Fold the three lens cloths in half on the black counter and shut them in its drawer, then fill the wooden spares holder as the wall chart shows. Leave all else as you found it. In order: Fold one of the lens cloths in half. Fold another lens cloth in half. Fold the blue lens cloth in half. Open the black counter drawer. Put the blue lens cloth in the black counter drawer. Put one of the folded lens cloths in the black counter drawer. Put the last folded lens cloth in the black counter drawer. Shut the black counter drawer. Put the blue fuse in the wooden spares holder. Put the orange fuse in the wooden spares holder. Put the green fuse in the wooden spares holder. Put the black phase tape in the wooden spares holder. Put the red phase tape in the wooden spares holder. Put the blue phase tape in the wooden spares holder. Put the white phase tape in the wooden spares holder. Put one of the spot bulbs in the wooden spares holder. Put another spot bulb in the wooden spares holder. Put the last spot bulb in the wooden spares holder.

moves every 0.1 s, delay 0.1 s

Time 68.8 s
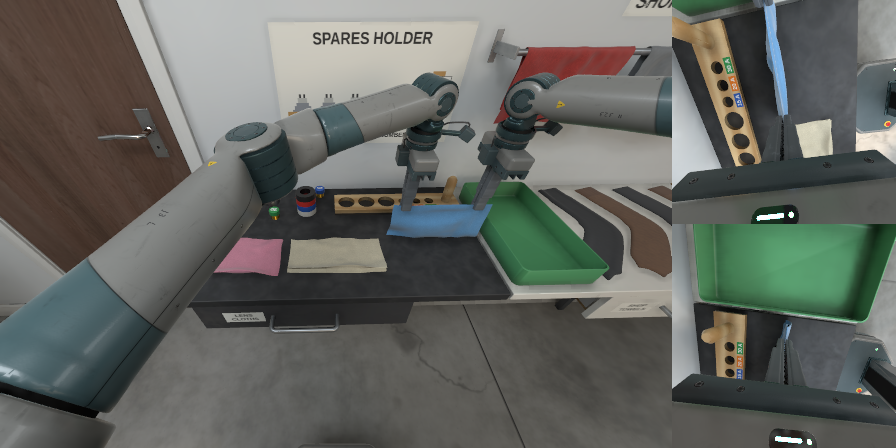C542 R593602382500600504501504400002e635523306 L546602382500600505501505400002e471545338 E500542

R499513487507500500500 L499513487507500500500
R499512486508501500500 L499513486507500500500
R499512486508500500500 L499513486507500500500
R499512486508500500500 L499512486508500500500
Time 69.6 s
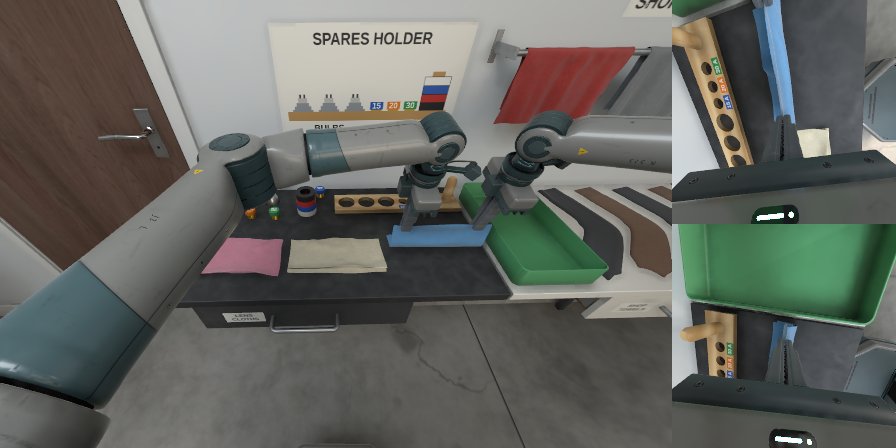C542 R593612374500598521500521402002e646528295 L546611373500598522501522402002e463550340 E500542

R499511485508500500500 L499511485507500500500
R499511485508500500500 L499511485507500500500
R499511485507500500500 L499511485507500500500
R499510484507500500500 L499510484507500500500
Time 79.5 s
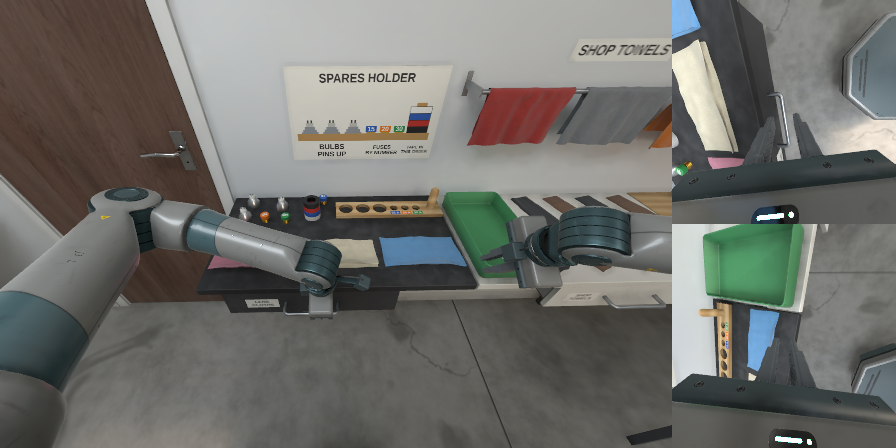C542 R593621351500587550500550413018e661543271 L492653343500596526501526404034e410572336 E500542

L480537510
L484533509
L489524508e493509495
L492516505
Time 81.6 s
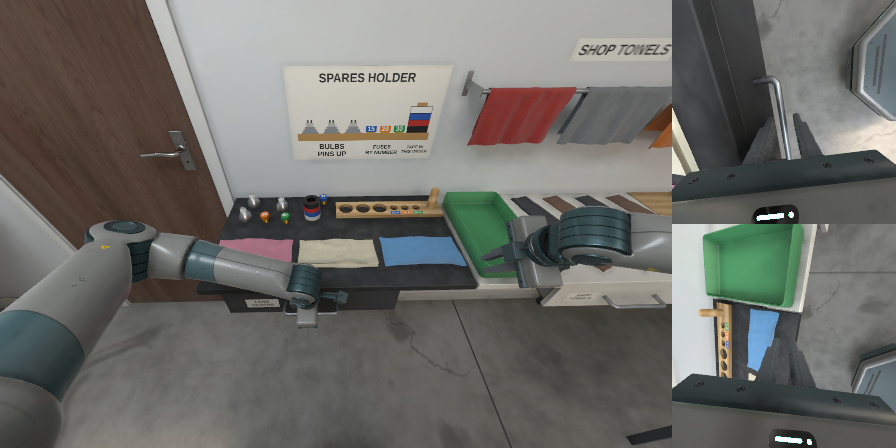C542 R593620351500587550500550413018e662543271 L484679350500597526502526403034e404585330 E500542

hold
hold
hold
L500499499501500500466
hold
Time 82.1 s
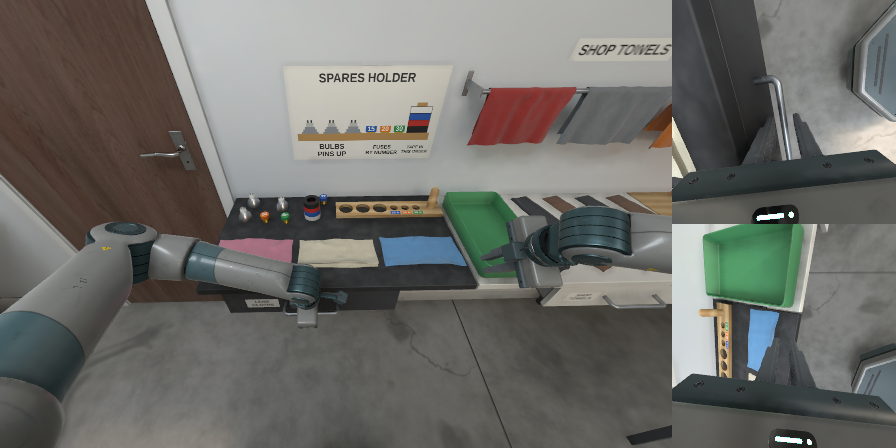C542 R593620351500587550500550413018e662543271 L484680351500597526502526403034e404586330 E500542

hold
hold
L499500499
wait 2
L499500498
L499500496
L499500492
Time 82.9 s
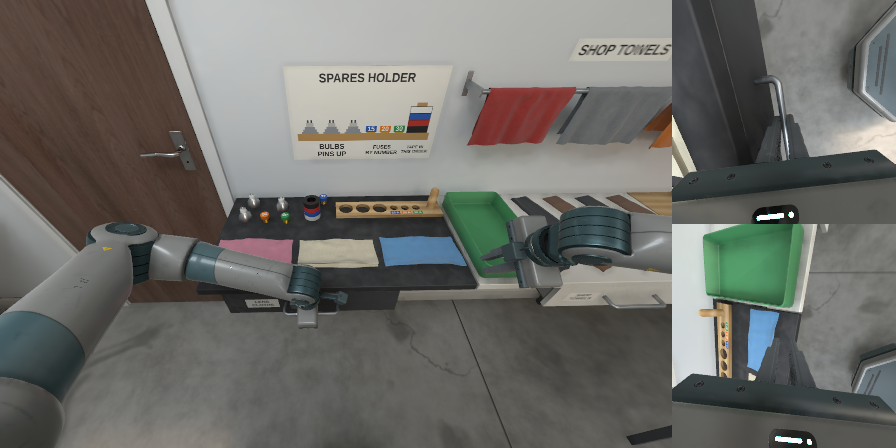C542 R593620351500587550500550413018e662543271 L484680351500596526503526404012e404586330 E500542

L499500489
L499500484
L499500481
L499500478
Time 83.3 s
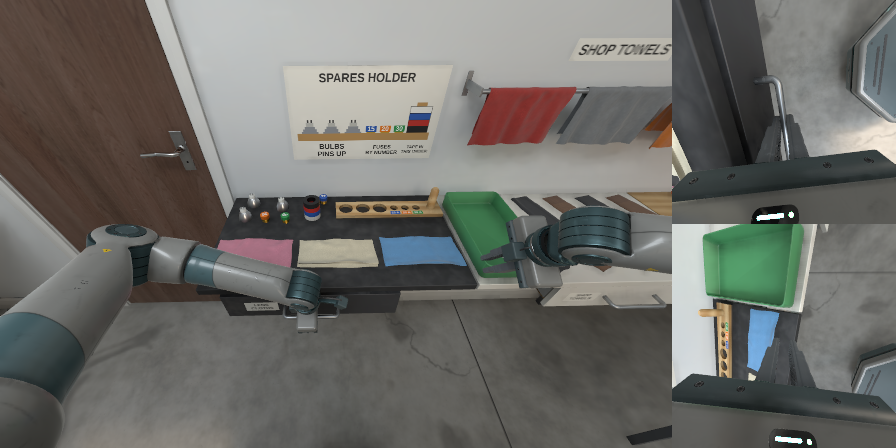C542 R593621351500587550500550413018e661543271 L484680348500596527503527404012e404587329 E500542

L499500477499501500500
L499499476
L499499476e502502499
L499499476
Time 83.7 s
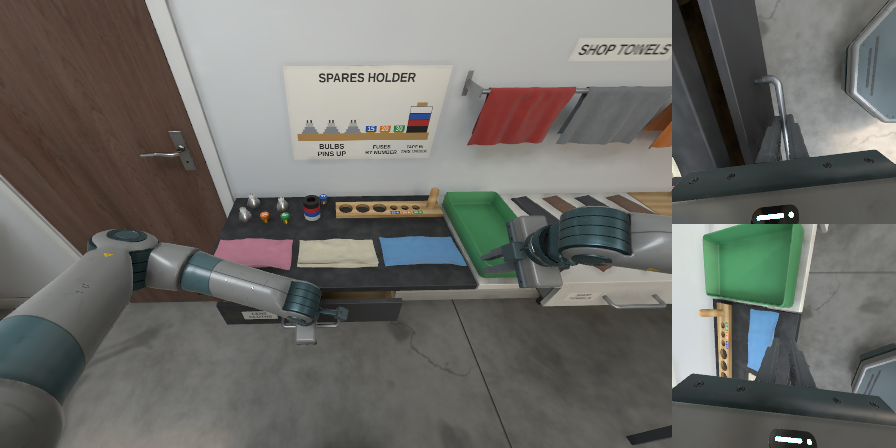C542 R593620351500587550500550413018e661543271 L484680340500596527503527404012e403589328 E500542

L499499475
L499499475
L499499475
L499499476
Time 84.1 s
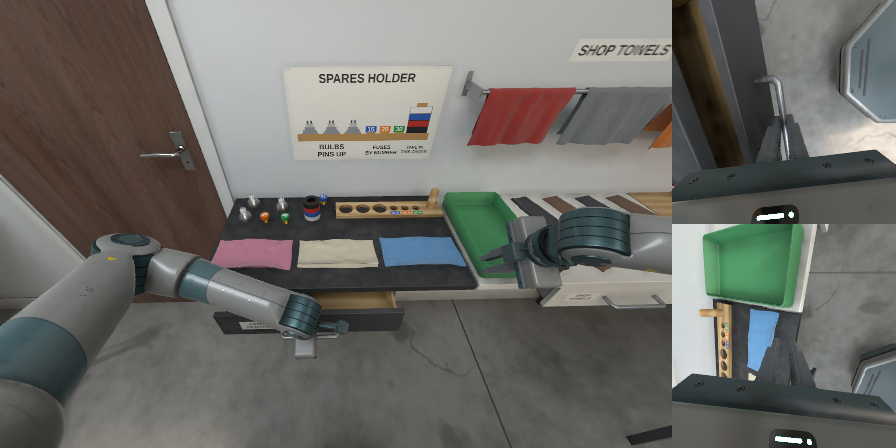C542 R593621351500587550500550413018e661543271 L484681333500596527503527404012e403591328 E500542

L499499476
L499499476499501501500
L499499476
L499499476
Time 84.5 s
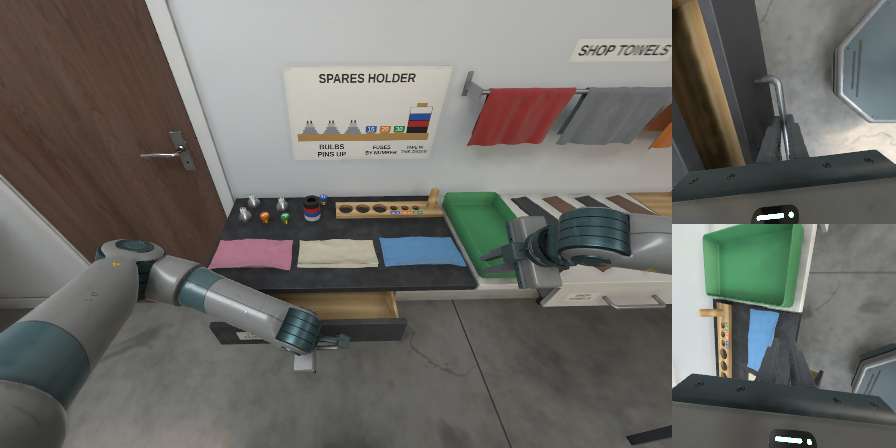C542 R593621351500587550500550413018e661543271 L484681325500596526503526404012e404594327 E500542

L499499476
L499499475e506506500
L499499475
L498499476
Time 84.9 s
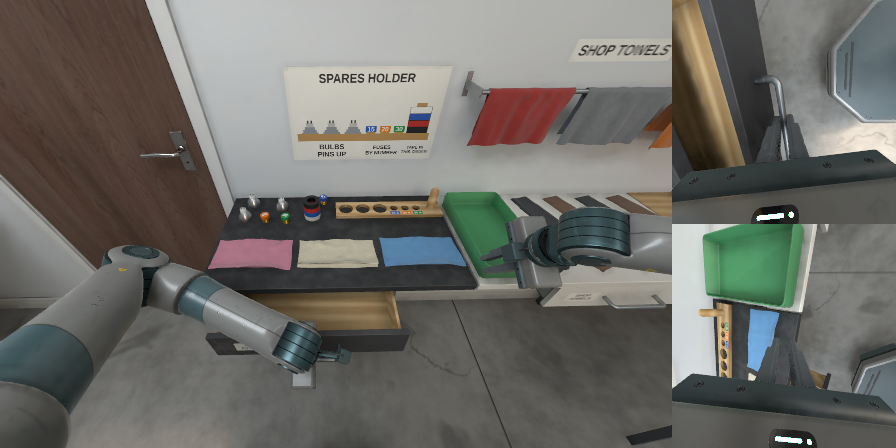C542 R593621351500587550500550413018e661543271 L484680318500596526503526404012e405597326 E500542

L498499478
L498499481
L498499484
L498499488
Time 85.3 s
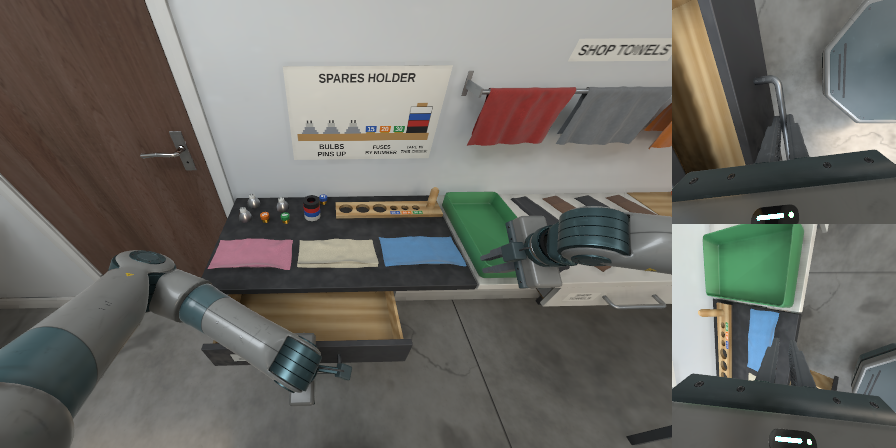C542 R593621351500587550500550413018e661543271 L484680311500596526502526404012e407600325 E500542

L498499491
hold
hold
hold
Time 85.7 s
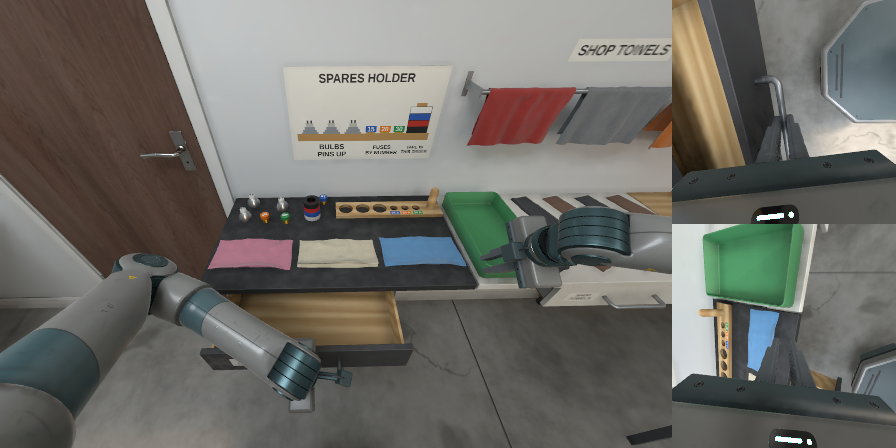C542 R593621351500587550500550413018e661543271 L484680309500596526502526404012e408601324 E500542

hold
L498499497
L498499494
L498499492
L498499491
L498499491
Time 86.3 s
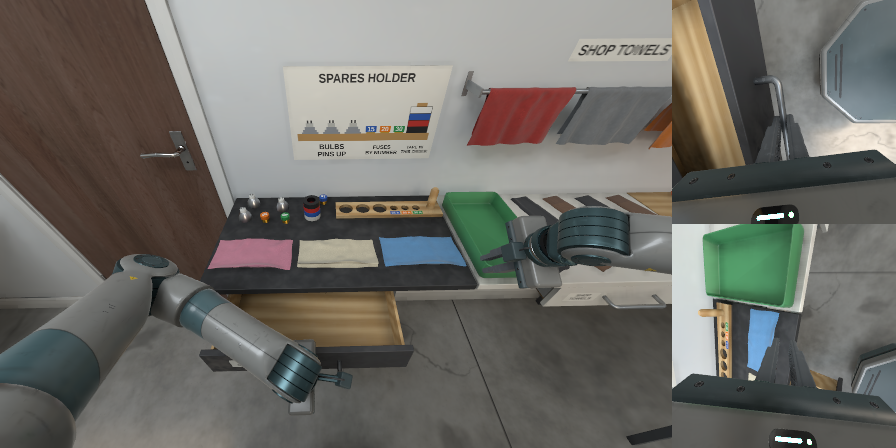C542 R593621351500587550500550413018e661543271 L484680308500597526502526404012e408602324 E500542

L498499491
L498499491
L498499491
L498499491
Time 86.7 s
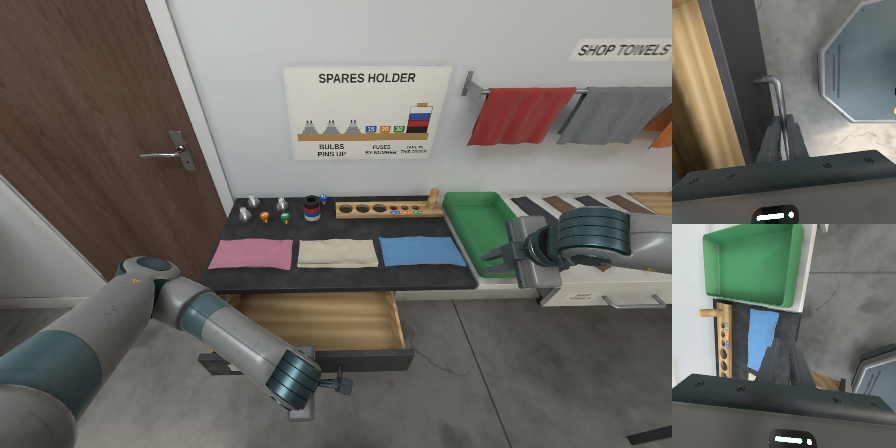C542 R593621351500587550500550413018e661543271 L484680305500597526502526404012e409603323 E500542

L498499491
L498499491
L498499491
L498499491
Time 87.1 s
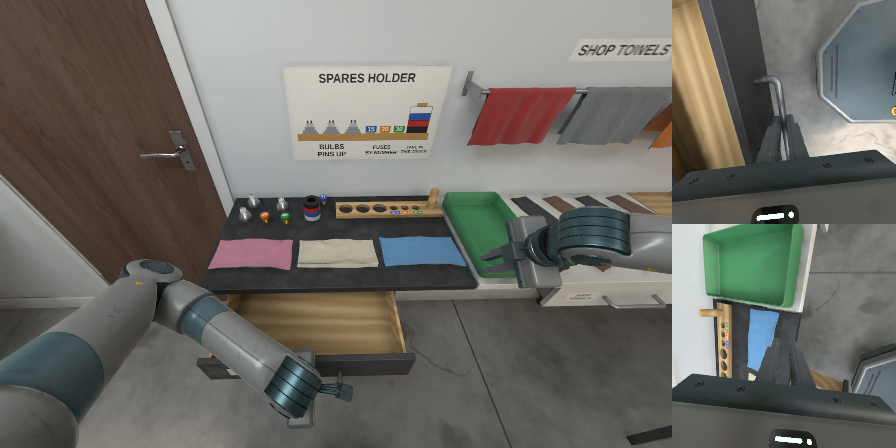C542 R593621351500587550500550413018e661543271 L484680303500596526502526404012e410605323 E500542

L498499491
L498499490
L498499490
L498499491e505500502
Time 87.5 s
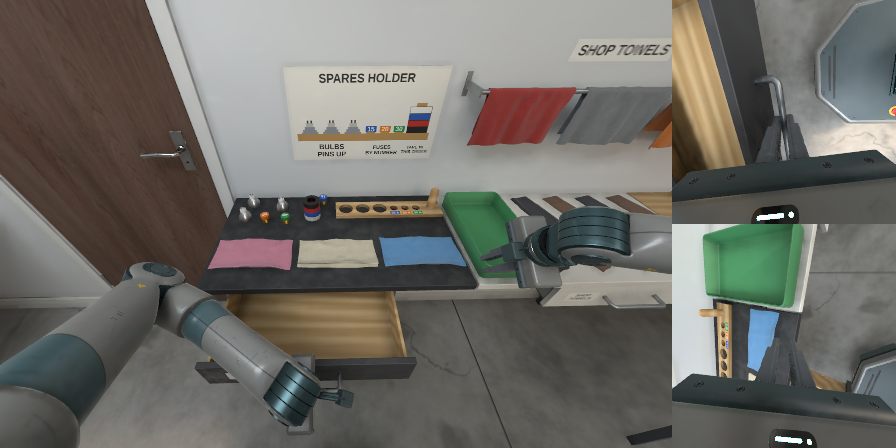C542 R593621351500587550500550413018e661543271 L485680300500597526502526404012e410606322 E500542

L498499491
L498499491
L498499491
L498499491
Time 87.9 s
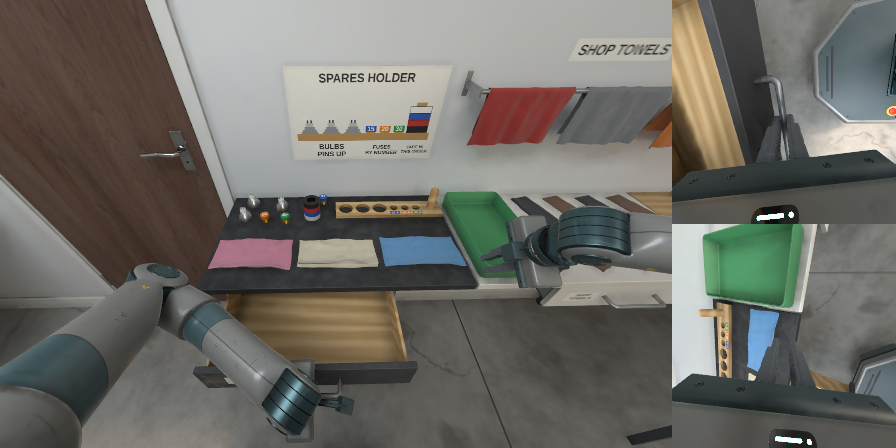C542 R593621351500587550500550413018e661543271 L485680298500597526502526404012e412607322 E500542

L498499491
L498499491
L498499491
L498499491
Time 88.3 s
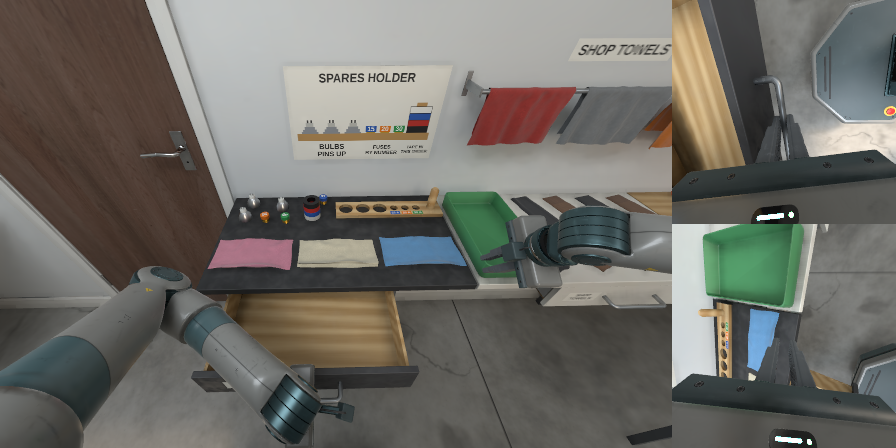C542 R593621351500587550500550413018e661543271 L485680295500597526502526404012e413609322 E500542

L498499491
L498499491
L498499491499502501500
L498499491
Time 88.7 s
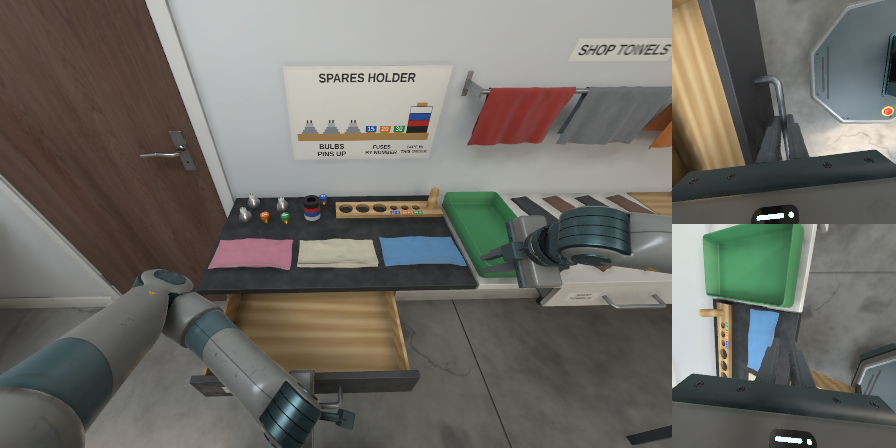C542 R593621351500587550500550413018e661543271 L485680293500597526502526404012e414610321 E500542

L498499491
L498499490
L498499490
L498499490
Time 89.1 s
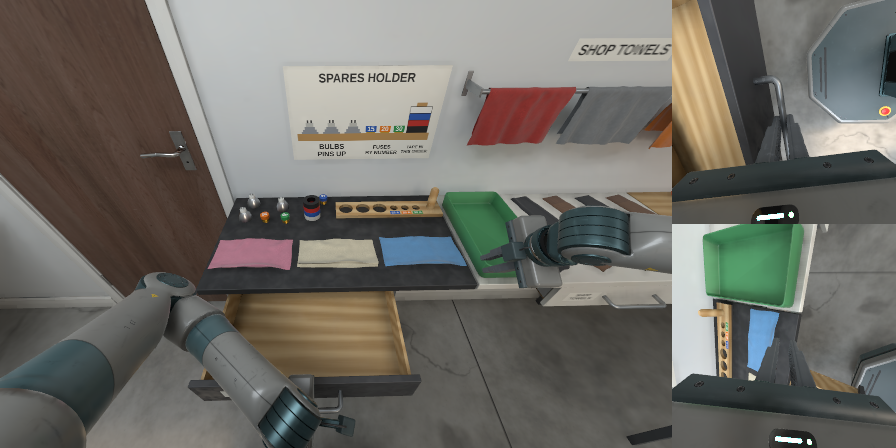C542 R593621351500587550500550413018e661543271 L485680291500597526502526403012e414612320 E500542

L498499491
L498499491
L498499491
L498499491
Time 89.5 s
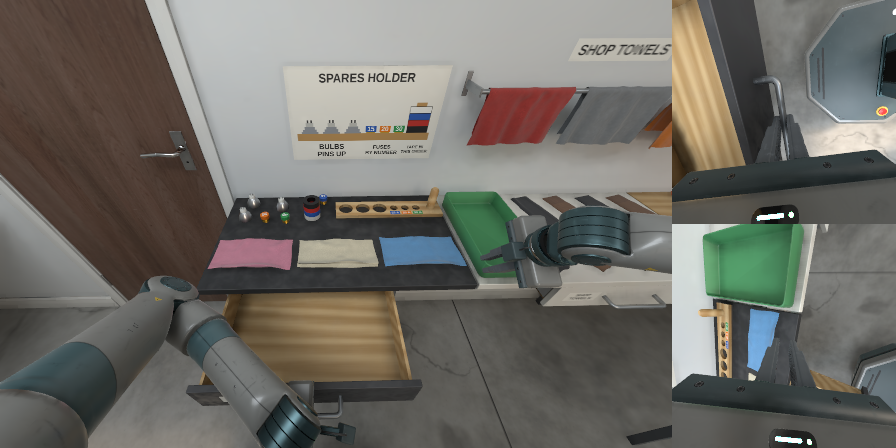C542 R593621351500587550500550413018e661543271 L485680288500597526502526403012e416614319 E500542

L498499491
L498499491
L498499491
L498499490
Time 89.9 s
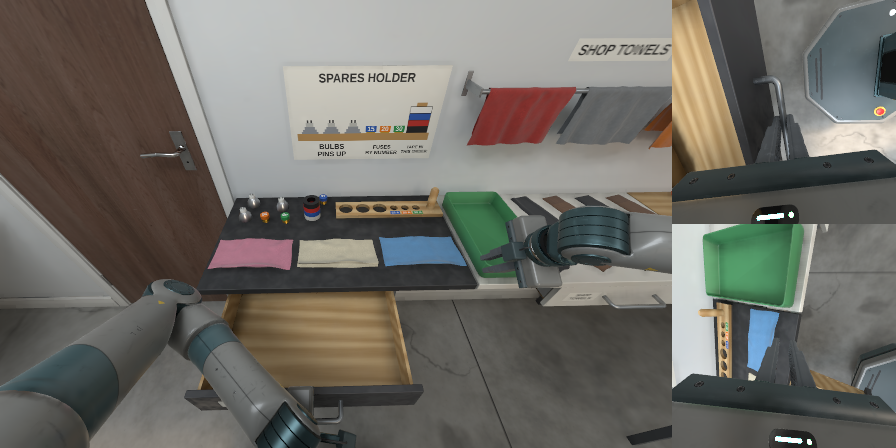C542 R593621351500587550500550413018e661543271 L485680286500597526502526403012e417615318 E500542

L498499490
L498499490
L498499491e507500501
L498499491
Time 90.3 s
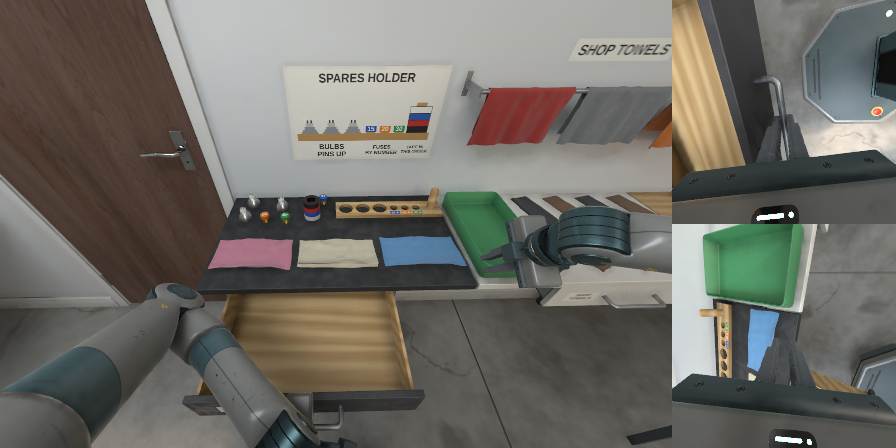C542 R593621351500587550500550413018e661543271 L485680283500597526502526403012e418617317 E500542

L498499491
L498499491
hold
hold
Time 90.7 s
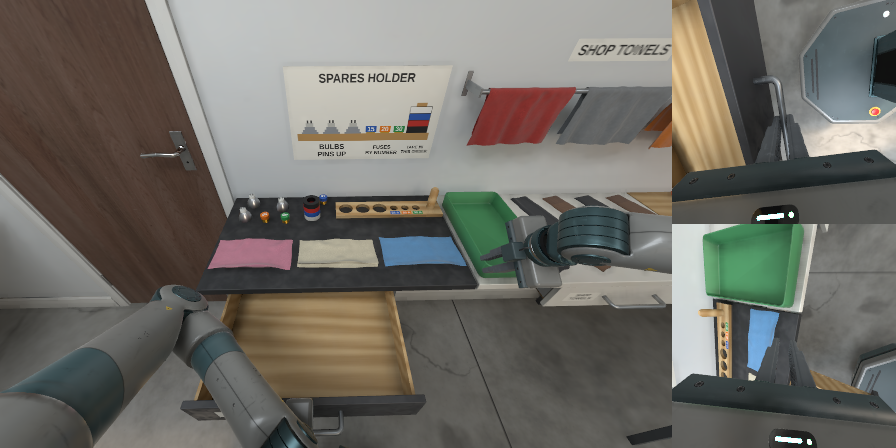C542 R593621351500587550500550413018e661543271 L485680281500597526502526403012e420618317 E500542

hold
hold
L499499499500500500500
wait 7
L499499499500500500514
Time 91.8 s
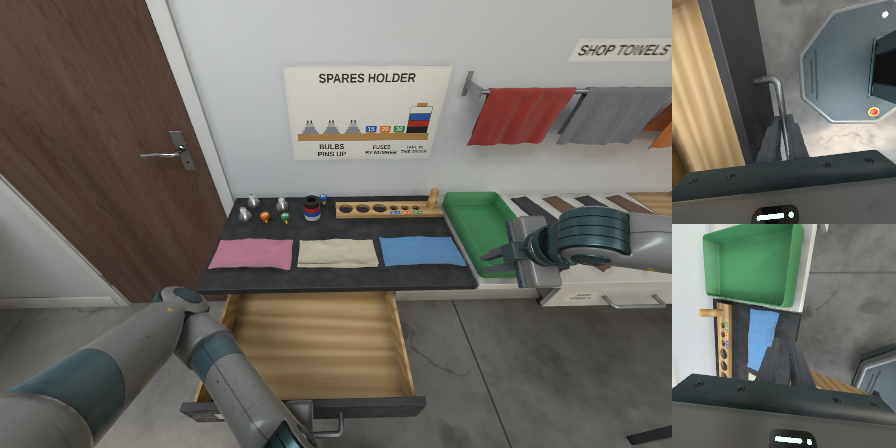C542 R593621351500587550500550413018e661543271 L485680280500597526502526403012e420619316 E500542

hold
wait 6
L500500499500501501500
L500500499500502501500
hold
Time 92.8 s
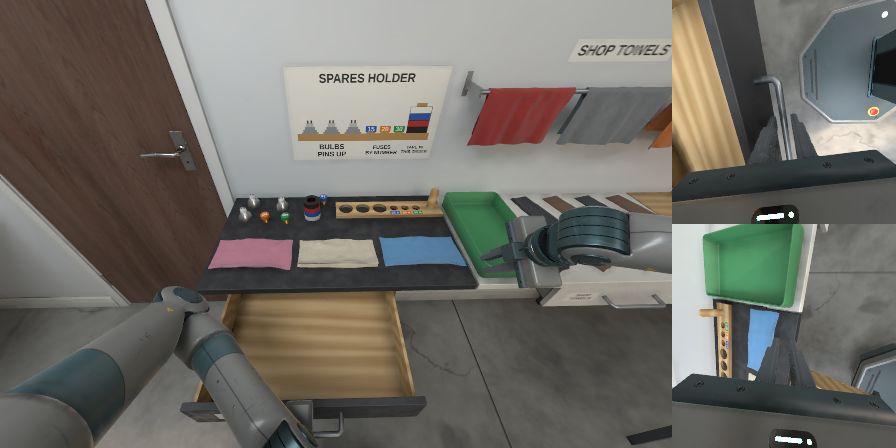C542 R593621351500587550500550413018e661543272 L485680280500597526502526403026e420619316 E500542

hold
hold
R499499499500500500508 L499498499499500500500
L499496498498500500500
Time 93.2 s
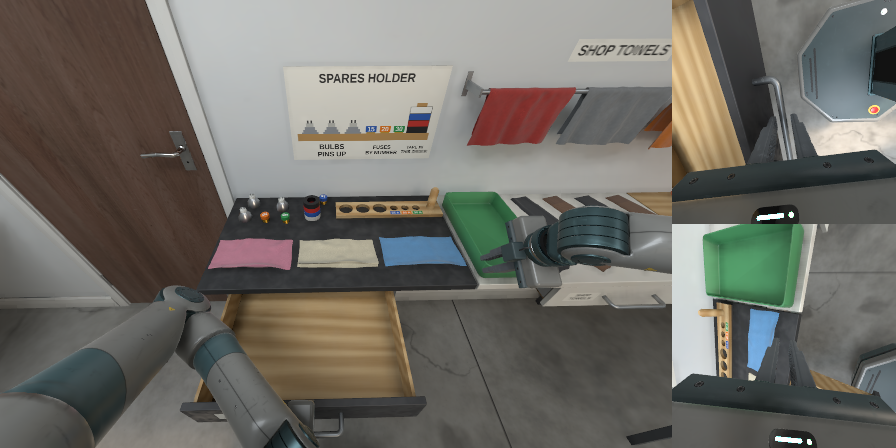C542 R593621351500587550500550413018e661543271 L485680280499597525500525403026e421618317 E500542

R499499500 L499493497496500500500
R499499501 L500489497494499500500
R499500502 L503485497492499500500
R499500503 L505481497490499499500e498484511
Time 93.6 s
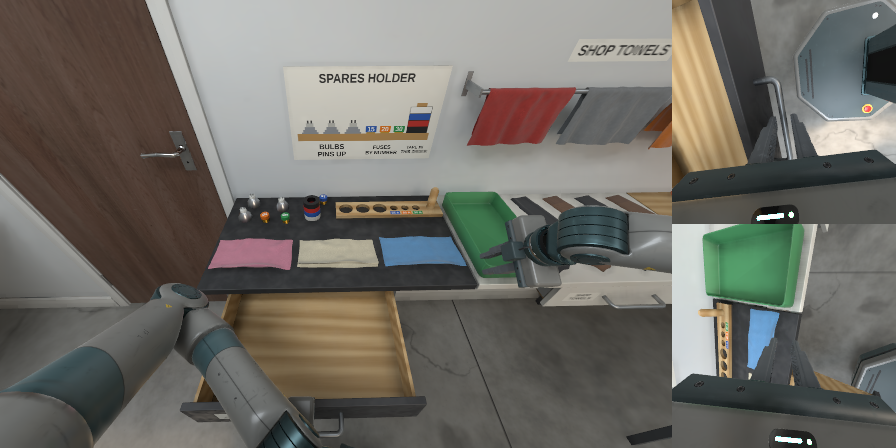C542 R593621352500587550500550413026e661543272 L485678279499598520501520402026e420617318 E500542

R499501504499500500500 L509475496488500499500e505472521
R499502504498500500500 L514469497487500499500e512464527
R499503505496500500500 L521462498486500500500e517463527
R499504506495500500500 L527459500485500500500e519467523
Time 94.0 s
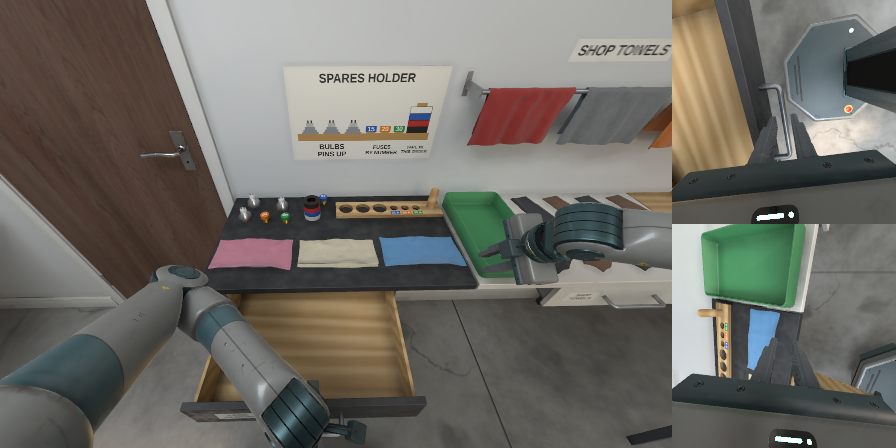C542 R593622353500587549500549413026e661542273 L489669279500600507501507400026e421610323 E500542

R499504507495500499500 L530462502486500500500
R499505507495500499500 L530469505489500500500
R499505507495500500500 L528476510
R499505506495500500500 L526481515
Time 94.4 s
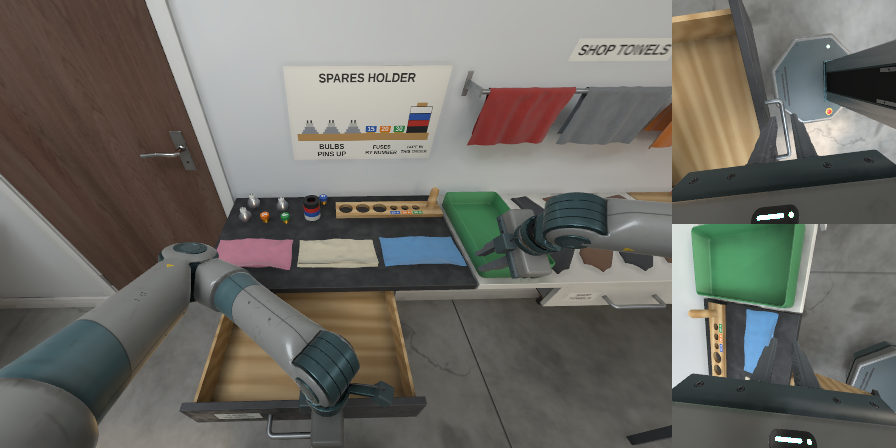C542 R593624356500590543500543410026e659541277 L499657280499600492501492400026e428600330 E500542

R500505506495500500500 L525483522500500499500
R499506506495500500500 L524485527502500499500
R499506506495500500500 L524486534
R499506506496500500500 L524487538502500500500
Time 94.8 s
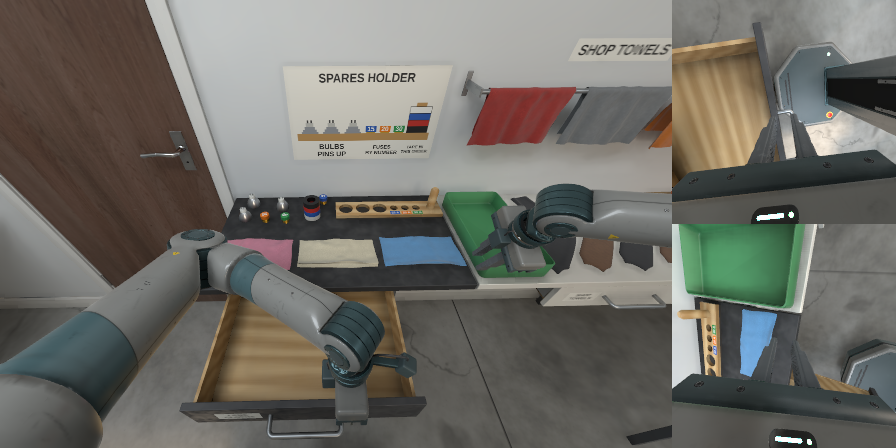C542 R593626358500593537500537407026e657540281 L508652287500600491501491400026e434594334 E500542

R499507506496500500500 L524487543502500500500
R500507506495500500500 L523488545503501500500
R500507506495500500500 L522489549
R499507507495500500500 L522490551503501499500
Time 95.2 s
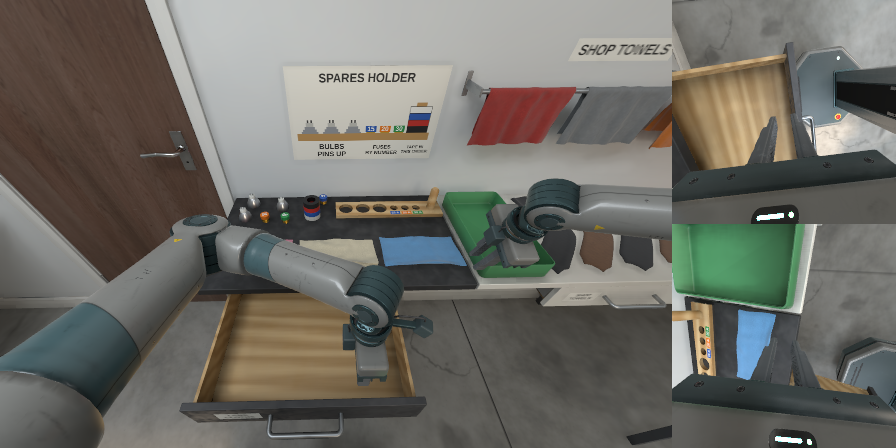C542 R593629361500595532500532405026e655540285 L516648302499600493501493400026e438587336 E500542

R499507507495500500500 L522491553
R499508507495500500500 L522492553503500499500
R499509507495500499500 L521493554
R500509507495500499500 L521493554503500500500
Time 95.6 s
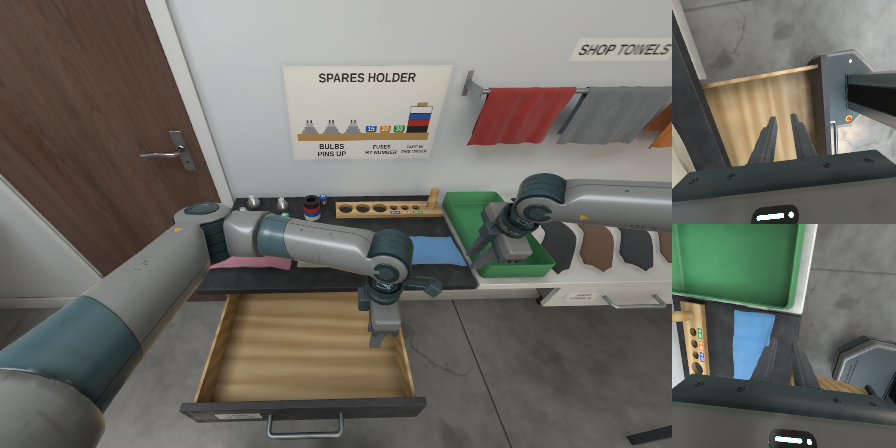C542 R593632363500597526500526403026e652539290 L524645320499600495500495400026e441581338 E500542

R499509508495500500500e489499517 L520494553503500500500
R499509509495500500500e489498516 L520495552
R500510509495500500500 L519497550503500499500
R499511510496500500500 L519499548503500499500
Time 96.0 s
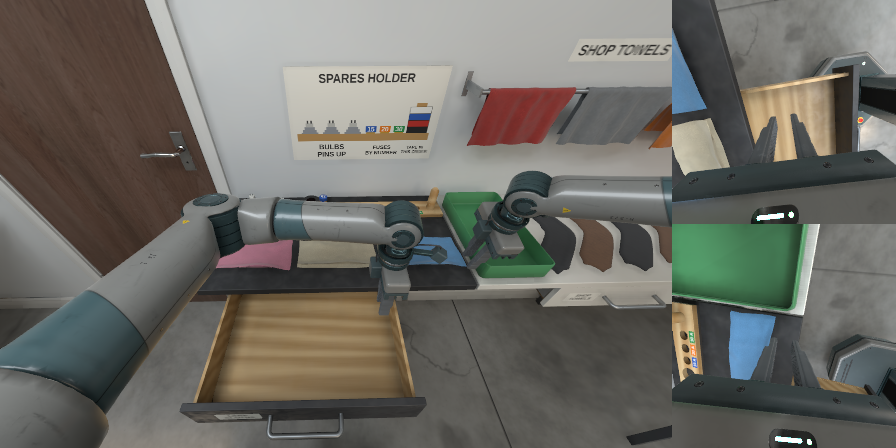C542 R593636366500598520500520402026e649539295 L531643339499600497500497400026e446577339 E500542

R499512511496500500500 L519500547504500499500
R499513512496500500500 L519502545504500499500
R500515513496500500500 L518506545504500500500
R499516515496500500500 L517509544504500500500
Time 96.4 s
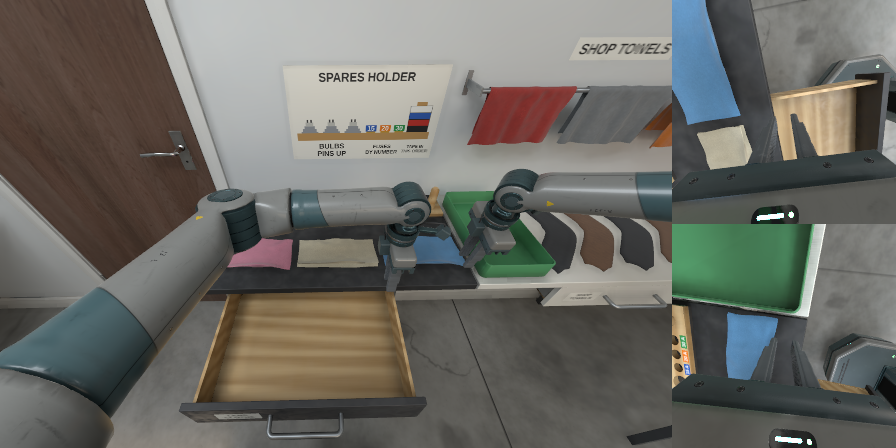C542 R593640370500599515500515401026e645540300 L538643355500600500500500400026e453574339 E500542

R499517515496500500500 L515511543504500500500
R499516515497500500500 L514512540504500499500
R499515514497500499500 L512511535504500499500
R499512512 L510510530
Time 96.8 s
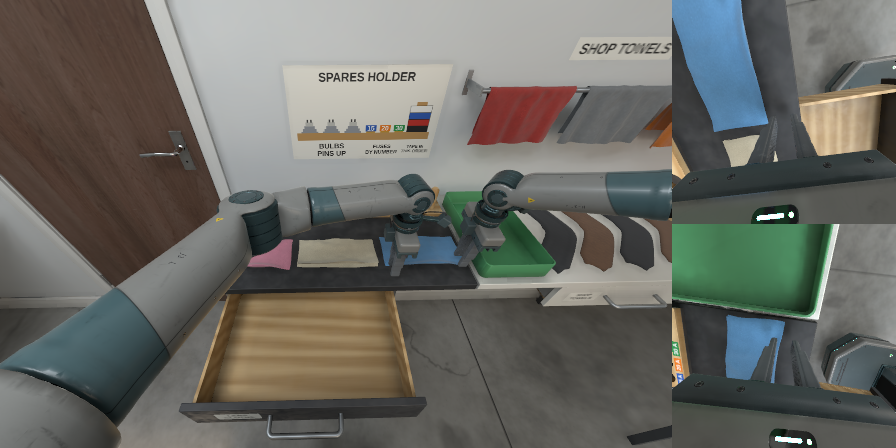C542 R593646376500600510500510400026e640543306 L543647369500600503500503400026e463574337 E500542

R499510509498500499500 L507508524503500500500
R500508507499500500500 L506507519503500500500
R500505505 L504505513
R500503503 L503503508
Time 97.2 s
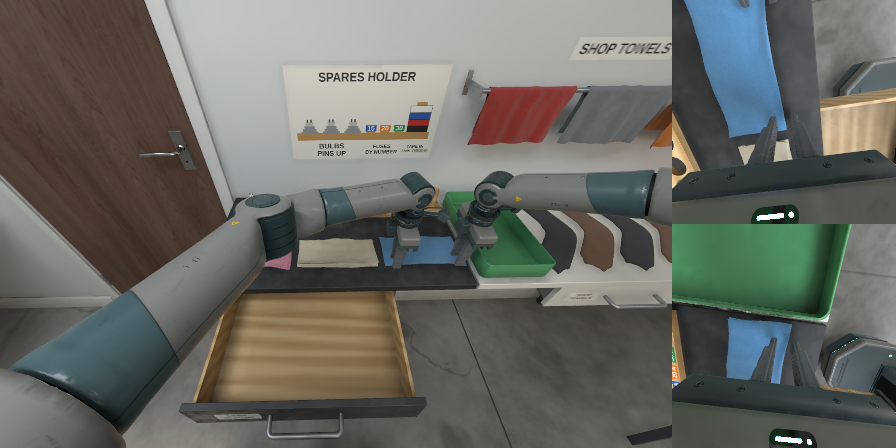C542 R593650379500600507500507400026e637546310 L546650378500600505500505400026e470575335 E500542

R499501501500500500500
hold
hold
hold
hold
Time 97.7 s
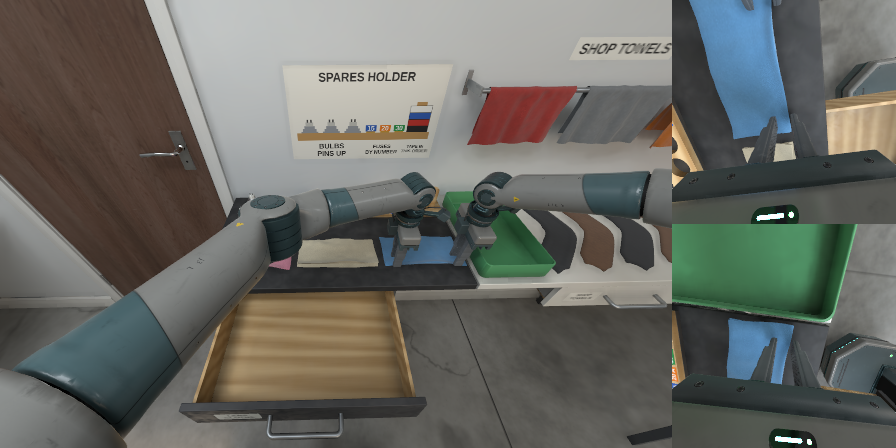C542 R593651380500600507500507400026e636546311 L547651379500600506500506400026e472575335 E500542

hold
L498498498
hold
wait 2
R499500499 L499500499
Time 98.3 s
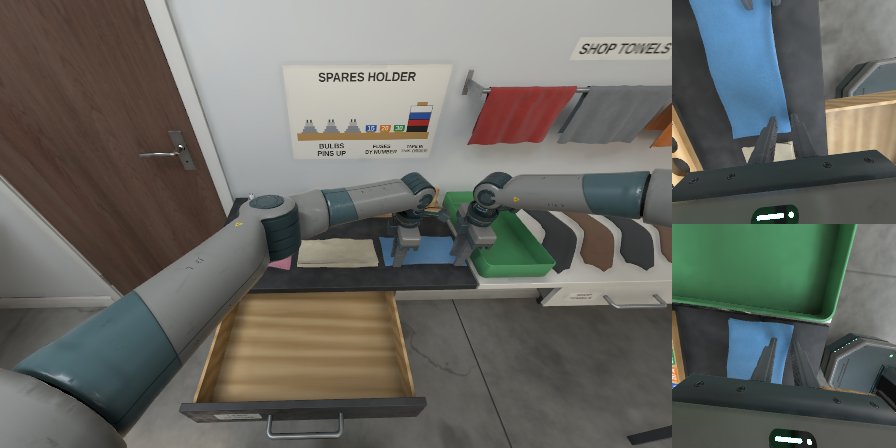C542 R593651380500600507500507400026e636546311 L547651379500600507500507400026e472575335 E500542

R499501499 L499501499
R499503499 L500503499
R499504499 L500504499
R499505498 L500505499
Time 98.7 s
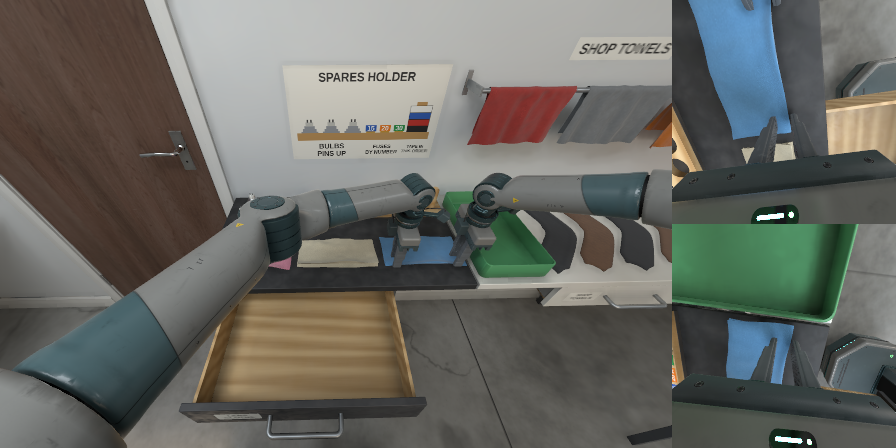C542 R593652380500600507500507400026e636547311 L547652379500600507500507400026e472575335 E500542

R499505498 L499505499
R499504498 L499504499
R499503498 L499503499
hold
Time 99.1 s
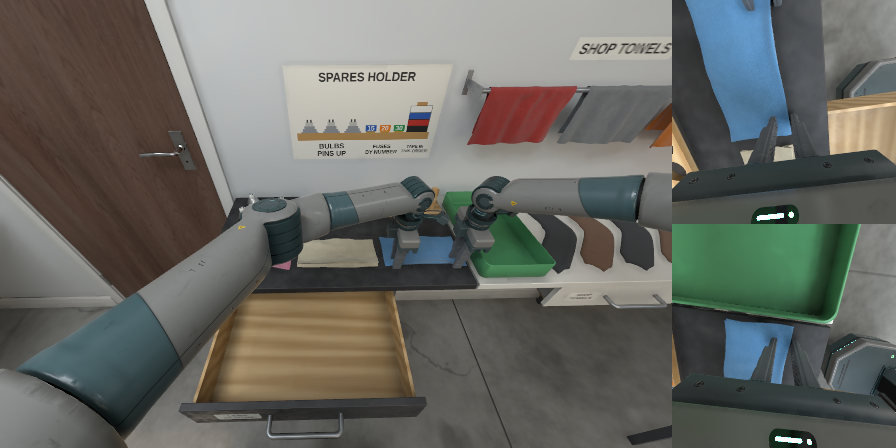C542 R593654380500600507500507400026e636548311 L547654380500600507500507400026e473576334 E500542

R500500499 L499500498
hold
hold
hold
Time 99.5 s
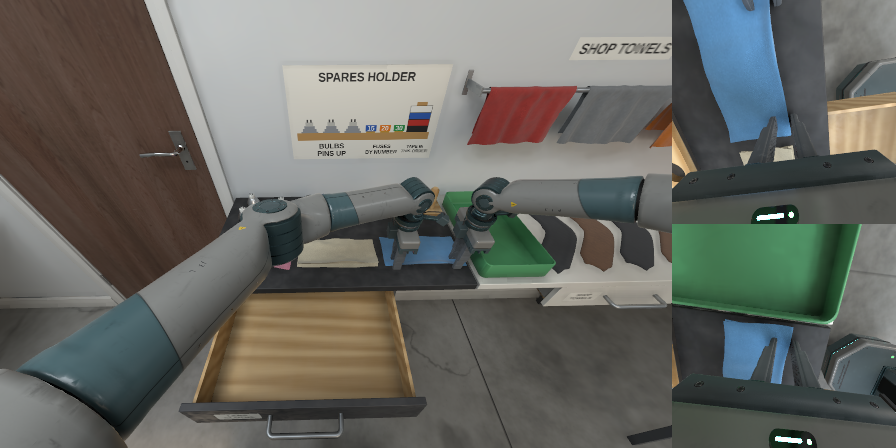C542 R593654380500600507500507400026e636548311 L547654379500600507500507400026e473577334 E500542

hold
R499500499 L499500499
R499501499 L499501499
R499502499 L499502499
R499502499 L499502499
R499502499 L499503499
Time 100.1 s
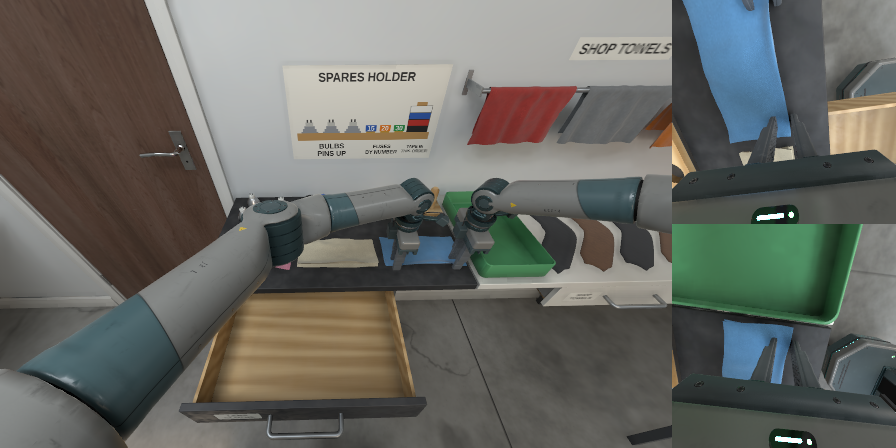C542 R593655380500600507500507400026e635549311 L547655379500600507500507400026e473577334 E500542

hold
L499502499
hold
hold
R499502499500500500495 L499502499501501500495
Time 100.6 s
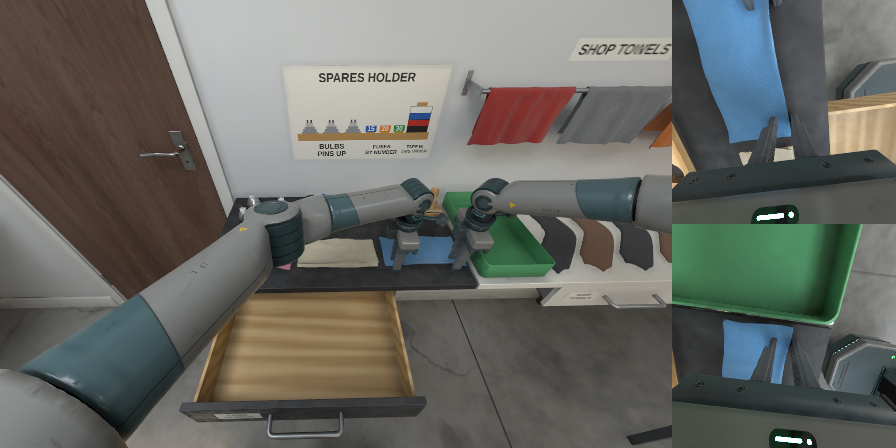C542 R594655380500600507500507400026e635549312 L547655380500600506500506400026e474577334 E500542

hold
R499502500501500500495 L499501500501500500495
R499502501501500500495
R499501500500500500495 L498502500500500499495
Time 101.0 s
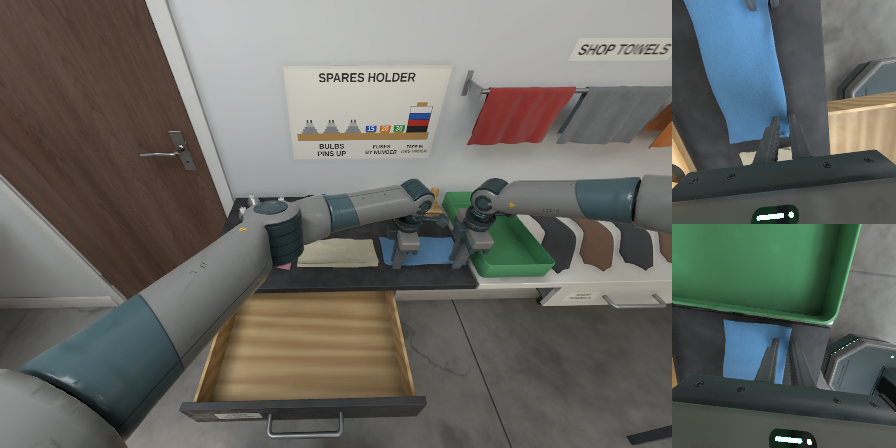C542 R594655380500600507500507400017e635549312 L548655380500600507500507400017e473577335 E500542

R499501500500500500495
R499502500500500500495 L498502500500500500496
R500502501501500500496
R500501501501500500497 L498502501500500500497
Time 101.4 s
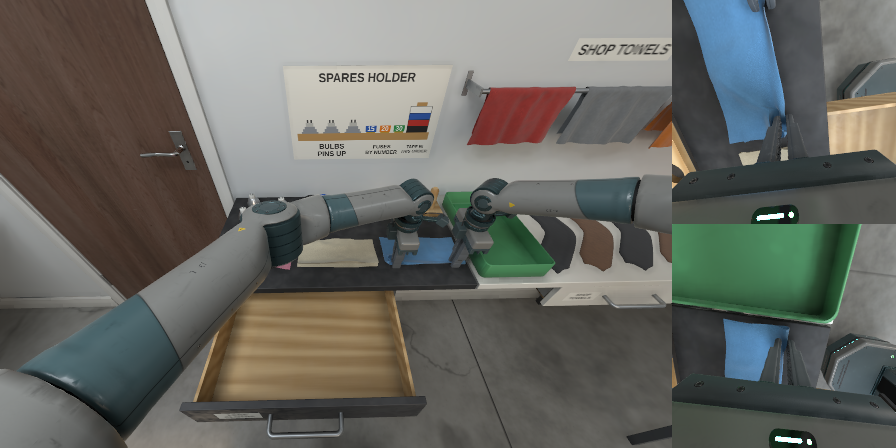C542 R593655380500600507500507400009e635549312 L548655380500600507500507400010e473577335 E500542

R500502500500500500497
L498502499500500500497
R500501498500500499497
L498502499
